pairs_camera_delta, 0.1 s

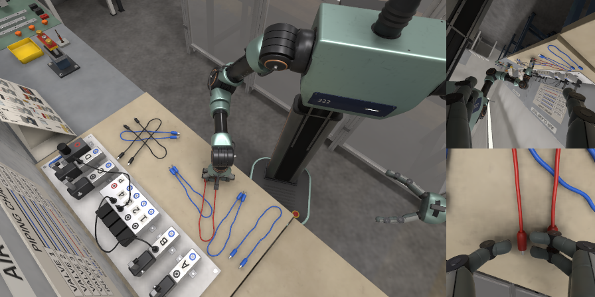R -23 129 1022, -9 44 90, -99 -14 -3, 24, tips 0 -21 129, 12 20 130, -12 20 130. L 510 150 757, -84 -20 50, -31 94 -14, 126, tips 0 75 145, 12 -74 147, -12 -74 147. Base. Camera 1780, 2 -51 -86

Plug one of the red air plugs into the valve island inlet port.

R: position x=+0 y=+6 z=+11 rotation rx=-0.1 ry=-0.3 rz=+0.1 grip=-1 index index_x=+0 index_y=+0 index_z=+0 middle middle_x=+0 middle_y=+1 middle_z=+0 | L: position x=+0 y=+0 z=+0 rotation rx=+0.0 ry=-0.1 rz=+0.0 | base forward=+0 left=+0 turn_left=+0.0
